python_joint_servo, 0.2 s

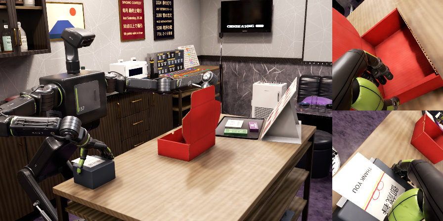R joints 76 76 -80 106 122 -69 -67, 378 -282 62, -1 6 -100, 2 100 6, 96, tips 27 -24 118, 22 110 121, 5 107 125, -12 107 121, -28 104 102. L joints 76 45 -57 60 105 -95 -73, 544 298 112, 1 0 -100, -4 100 0, 30, tips 15 -24 124, 21 -70 126, 4 -69 125, -12 -69 122, -28 -72 110. Torso joints 349. Base. Camera 1272 -1191 592, -51 82 -25, 85 52 -3
right.servo_j([1.324, 1.333, -1.399, 1.858, 2.138, -1.201, -1.167])
right.gripper.move(0.096)
right.move_thumb(0.027, -0.024, 0.118)
right.move_index(0.022, 0.110, 0.121)
right.move_middle(0.005, 0.107, 0.125)
right.move_ring(-0.012, 0.107, 0.121)
right.move_little(-0.028, 0.104, 0.102)
left.servo_j([1.322, 0.788, -0.989, 1.040, 1.840, -1.651, -1.276])
left.gripper.move(0.030)
left.move_thumb(0.015, -0.024, 0.124)
left.move_index(0.021, -0.070, 0.126)
left.move_middle(0.004, -0.069, 0.125)
left.move_ring(-0.012, -0.069, 0.122)
left.move_little(-0.028, -0.072, 0.110)
torso.move(0.349)
base.move(0.000, 0.000, 0.000)

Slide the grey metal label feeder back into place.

right.servo_j([1.354, 1.241, -1.424, 1.809, 2.121, -1.174, -1.124])
right.move_thumb(0.017, -0.001, 0.124)
right.move_index(0.020, 0.096, 0.125)
right.move_middle(0.004, 0.099, 0.125)
right.move_ring(-0.012, 0.104, 0.122)
left.servo_j([1.325, 0.785, -0.990, 1.034, 1.840, -1.653, -1.277])
left.move_middle(0.004, -0.069, 0.126)
left.move_ring(-0.012, -0.070, 0.122)
torso.move(0.348)
base.move(0.000, 0.000, 0.001)
